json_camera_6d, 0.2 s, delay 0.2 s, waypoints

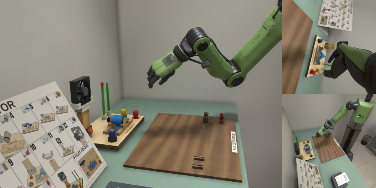R 57 -38 987, -28 53 80, -83 28 -48, 18, tips 15 24 125, 15 70 125, 7 44 74, -10 40 66. Base. Camera 428, -3 -96 -27
{"arm": {"position": [0.057, -0.038, 0.987], "rotation": [0.481, 0.800, -0.360, -0.830, 0.282, -0.482], "gripper": 0.018, "thumb": [0.015, 0.024, 0.125], "index": [0.015, 0.070, 0.125], "middle": [0.007, 0.044, 0.074], "ring": [-0.010, 0.040, 0.066]}, "base": [0.000, 0.000, 0.000]}

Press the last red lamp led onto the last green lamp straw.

{"arm": {"position": [0.146, 0.019, 0.958], "rotation": [0.598, 0.741, -0.304, -0.696, 0.293, -0.655], "gripper": 0.018, "thumb": [0.015, 0.023, 0.124], "index": [0.015, 0.070, 0.125], "middle": [0.007, 0.044, 0.073], "ring": [-0.010, 0.040, 0.066]}, "base": [0.000, 0.000, 0.001]}
